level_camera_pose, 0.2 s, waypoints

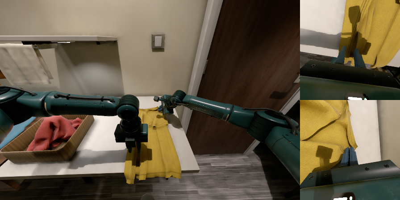R 65 399 536, -35 75 57, -7 -62 78, 3. L -63 382 244, 0 100 0, 100 0 1, 25. Base. Head -1 31. Camera 428, 0 52 85, 100 0 0
R516600384465575557493438578003 L484596311500600500600500501025 B500500500 E500500

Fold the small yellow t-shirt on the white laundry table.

R516600384465575557493438578001 L484598311500600500600500501030
